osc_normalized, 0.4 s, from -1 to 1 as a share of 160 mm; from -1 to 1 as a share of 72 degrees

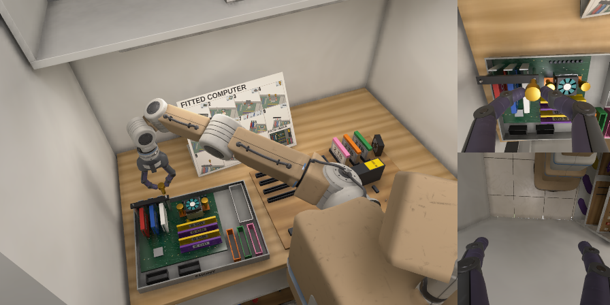R 403 -242 380, 0 0 -100, 0 100 0, 126, tips 0 -74 146, 0 74 147. L -376 619 159, -1 0 -100, 100 -6 -1, 18, tips 0 16 146, 0 -19 146. Base. Camera -286 -103 1006, 14 67 -73, 95 -29 -9

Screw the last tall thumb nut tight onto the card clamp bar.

[0.000, 0.000, 0.000, 0.000, 0.000, 0.000, -1.00, 0.000, 0.000, 0.000, 0.000, 0.000, 0.000, 0.013, -0.012, -0.021, 0.000, 0.000, 0.000, 0.95, 0.000, 0.000, 0.000, 0.000, 0.000, 0.000, 0.000, 0.000, 0.000]
